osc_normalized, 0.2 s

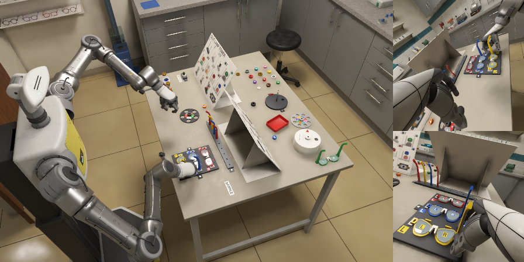R 558 -58 28, 3 37 -93, 100 -8 0, 4, tips 17 36 120, 19 63 123, 7 49 68, -11 46 60. L 571 271 153, 0 -1 -100, -72 70 0, 15, tips 16 -29 122, 18 -72 123, 7 -47 80, -11 -44 71. Base. Camera 411 -930 1298, 16 65 -74, 95 -31 -7

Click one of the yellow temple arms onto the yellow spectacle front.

[-0.003, -0.004, 0.007, 0.000, 0.000, 0.000, 0.83, -0.001, -0.024, 0.007, -0.001, 0.027, 0.001, 0.000, 0.000, 0.000, 0.000, 0.000, 0.000, -0.003, -0.001, 0.002, 0.000, 0.000, 0.000, 0.72, 0.000, 0.000, 0.000, 0.000, 0.000, 0.000, 0.000, 0.000, 0.000, 0.000, 0.000, 0.000, 0.000, 0.000, 0.000]
